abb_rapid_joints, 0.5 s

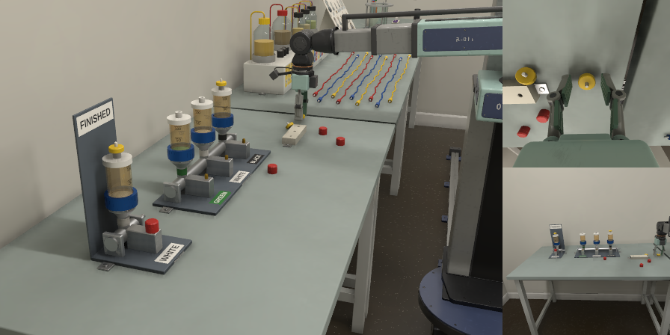R joints 94 84 93 93 0 -84 -4, 7 -642 25, 0 0 -100, -100 0 0, 46. Torso joints 605. Base. Camera 1717 -230 560, -88 -30 -38, -32 95 0
MoveAbsJ [93.9,84.4,92.9,92.9,0.2,-84.3,-3.8], vmax, fine, tool0;
g_MoveTo 46.5;
Set_torso [605.4];
Set_base [0.0,0.0,0.0];

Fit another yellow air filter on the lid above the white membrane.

MoveAbsJ [93.8,84.4,93.8,93.8,-0.1,-84.7,-3.7], vmax, fine, tool0;
g_MoveTo 21.5;
Set_base [0.1,0.0,0.0];
